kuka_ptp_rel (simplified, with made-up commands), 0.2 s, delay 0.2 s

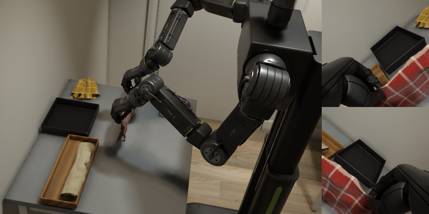R joints 81 45 -118 114 25 -57 100, 486 -140 159, 0 8 -100, 100 1 0, 0, tips 13 36 102, 17 48 104, 3 48 104, -11 45 103, -23 46 92. L joints 8 -7 -26 105 -15 -81 25, 486 16 157, -1 -7 -100, -100 0 1, 0, tips 14 -38 102, 18 -48 105, 3 -46 104, -11 -43 102, -23 -45 91. Torso joints 849. Base. Camera 286 1093 1111, 5 -78 -63, -98 -14 11

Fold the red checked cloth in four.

R: PTP_REL {A1 0.69, A2 2.14, A3 -0.48, A4 -2.13, A5 1.10, A6 2.83, A7 -1.69}
L: PTP_REL {A1 4.95, A2 1.59, A3 -4.45, A4 -4.89, A5 4.13, A6 1.87, A7 4.34}
